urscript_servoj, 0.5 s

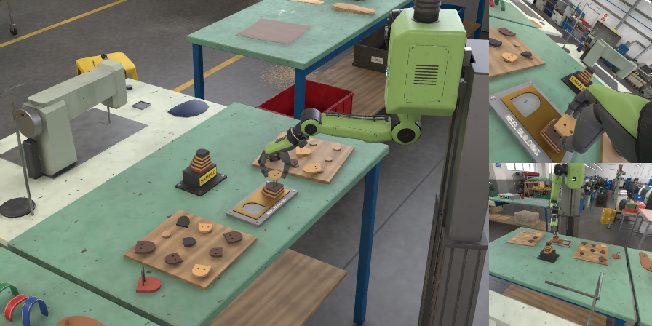R joints -9 10 106 -60 17, 438 -224 92, 2 1 -100, 98 -21 2, 41, tips 14 18 124, 24 72 125, 6 74 125, -10 43 56. Torso joints 923. Base. Camera 281 1796 1283, 11 -86 -49, -99 -12 -1
servoj([-0.1657, 0.1727, 1.8577, -1.0426, 0.3042])
rq_move(147)
set_thumb([0.014, 0.018, 0.124])
set_index([0.024, 0.072, 0.125])
set_middle([0.006, 0.074, 0.125])
set_ring([-0.010, 0.043, 0.056])
set_torso([0.923])
set_base([0.000, 0.000, 0.0000])

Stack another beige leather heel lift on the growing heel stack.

servoj([-0.1518, 0.1604, 1.8356, -1.0329, 0.2489])
rq_move(186)
set_thumb([0.017, 0.050, 0.115])
set_index([0.022, 0.056, 0.121])
set_middle([0.006, 0.058, 0.120])
